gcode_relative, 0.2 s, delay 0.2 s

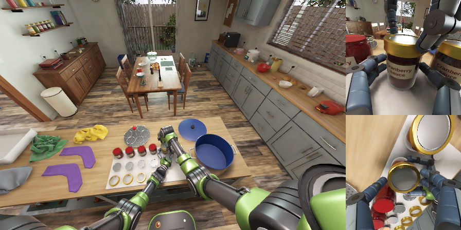R 609 1 979, -10 -6 -99, -83 -55 12, 71, tips 0 -44 145, 12 43 147, -12 44 147. L 597 1 920, 99 -2 -13, -2 -100 0, 67, tips 0 41 144, 12 -43 147, -12 -43 147. Base. Camera 115 -9 1834, 69 -8 -71, -11 -99 0

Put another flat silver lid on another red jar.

T1 G91 G1 X7.2 Y3.8 Z12.8 A1.6 B-1.0 C17.0 S75.8
T1 M100 (middle) 0.0 -1.3 0.0
T2 G91 G1 X-35.0 Y13.5 Z9.2 A0.0 B0.2 C-2.7 S76.8
T2 M100 (index) 0.0 1.2 0.0
T2 M100 (middle) 0.0 1.2 0.0
